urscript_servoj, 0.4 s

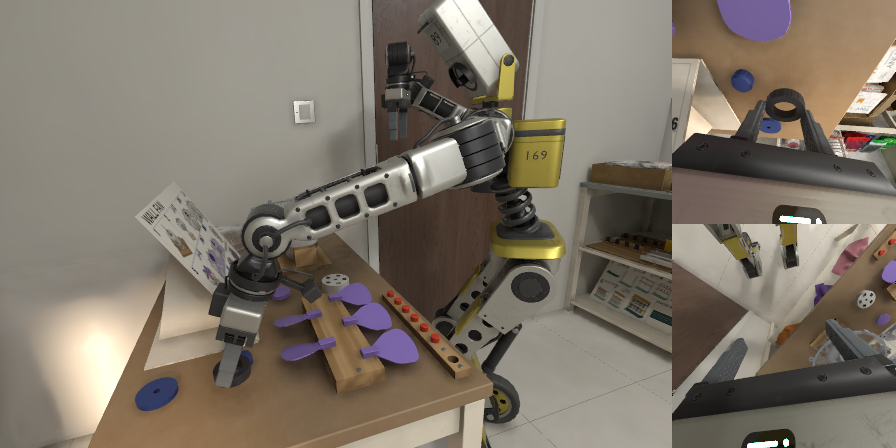R joints 119 5 -75 98 -58 102 -80, 275 48 343, 0 0 -100, 0 100 0, 110. L joints 98 89 -117 59 101 -52 -4, 372 715 57, 33 17 -93, -47 89 0, 50. Torso joints 379. Base. Camera 54 1016 371, 39 -88 -28, -92 -39 -6
servoj([2.0781, 0.0911, -1.3028, 1.7105, -1.0136, 1.7760, -1.3931]) # right
rq_move(0) # right
servoj([1.7099, 1.5500, -2.0413, 1.0369, 1.7706, -0.9065, -0.0666]) # left
rq_move(139) # left
set_torso([0.379])
set_base([0.000, 0.000, 0.0000])

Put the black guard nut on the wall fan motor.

servoj([1.7735, 1.6176, -1.8983, 1.4544, 1.3956, -1.0978, 0.4852]) # left
rq_move(162) # left
set_base([0.000, 0.000, 0.0001])
